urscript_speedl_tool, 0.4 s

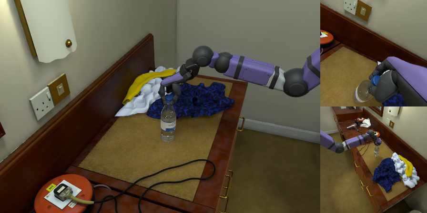R 17 623 917, -9 98 -18, -88 1 48, 13, tips 14 35 120, 23 58 121, 6 67 122, -8 29 64, -17 31 56. Base. Camera 823, -2 57 82, 100 3 0

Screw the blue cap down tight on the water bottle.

speedl(in_tool([0.004, 0.020, -0.022, -0.04, 0.00, -0.08]), a=5)
rq_move(215)
set_thumb([-0.008, -0.067, 0.031])
set_index([0.002, 0.024, 0.007])
set_middle([0.001, 0.051, 0.018])
set_ring([-0.001, 0.000, 0.003])
set_little([0.000, 0.000, 0.000])
set_base([0.000, 0.000, 0.000])
